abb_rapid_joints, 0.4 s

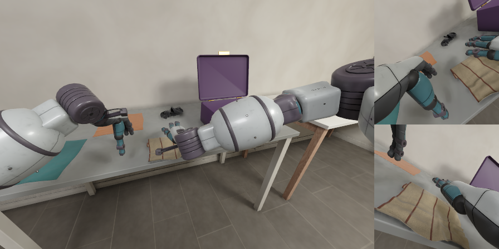R joints -34 137 59 122 25 -70 107, 804 -122 809, 41 -2 -91, 91 -9 41, 36, tips 74 127 92, 38 177 119, 6 189 126. L joints 107 40 -56 110 50 -85 51, 813 94 881, 6 -8 -99, -99 15 -8, 109, tips 21 7 153, 30 -122 155, 6 -123 155. Torso joints 237. Base. Head -16 28. Camera 279 -25 1211, 85 -24 -47, -28 -96 0
T_ROB_R: MoveAbsJ [-34.4,137.1,58.7,121.9,25.1,-70.4,107.3], vmax, fine, tool0;
T_ROB_R: g_MoveTo 35.5;
T_ROB_R: Set_thumb [74.5,127.4,91.7];
T_ROB_R: Set_index [37.6,177.1,119.5];
T_ROB_R: Set_middle [6.2,189.4,125.9];
T_ROB_L: MoveAbsJ [106.7,40.2,-56.0,110.4,49.8,-84.9,50.7], vmax, fine, tool0;
T_ROB_L: g_MoveTo 109.3;
T_ROB_L: Set_thumb [21.3,7.1,153.5];
T_ROB_L: Set_index [30.4,-122.5,154.9];
T_ROB_L: Set_middle [5.7,-122.7,154.6];
Set_torso [236.6];
Set_base [0.0,0.0,0.0];
Set_head [-16.1,27.8];

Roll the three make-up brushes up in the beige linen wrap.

T_ROB_R: MoveAbsJ [-39.0,137.4,56.5,124.4,13.0,-75.2,113.2], vmax, fine, tool0;
T_ROB_R: g_MoveTo 35.4;
T_ROB_R: Set_thumb [72.6,128.0,91.7];
T_ROB_R: Set_index [37.7,176.5,119.7];
T_ROB_R: Set_middle [6.0,189.4,125.8];
T_ROB_L: Set_thumb [21.4,7.1,153.5];
T_ROB_L: Set_index [30.3,-122.4,154.9];
T_ROB_L: Set_middle [5.7,-122.5,154.6];
Set_base [0.1,0.1,0.0];
